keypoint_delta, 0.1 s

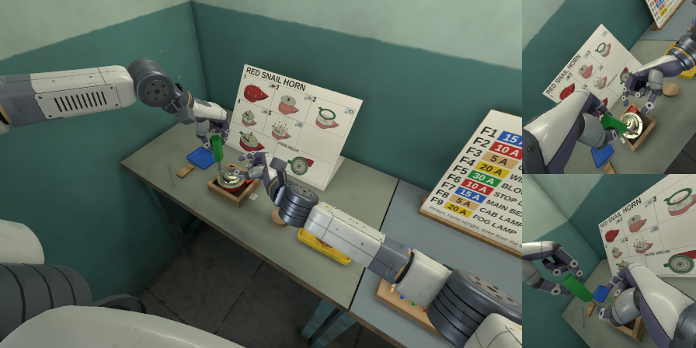R -60 481 466, -89 31 34, 36 0 93, 23, tips 16 20 124, 15 73 125, 6 43 74, -10 40 66, -21 39 59. L -117 425 491, 0 100 0, -80 0 -60, 11, tips 14 -28 124, 15 -63 125, 7 -45 62, -10 -43 56, -22 -42 51. Base. Head 24 48. Camera 646, 0 74 67, 100 0 0

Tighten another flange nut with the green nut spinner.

R500500500498500496502500504t500499500i500500500m500500500r500500499l500500500 L500499500509500506492500494t501481494i502518494m500500500r500500500l501501501 B500500500 E499500
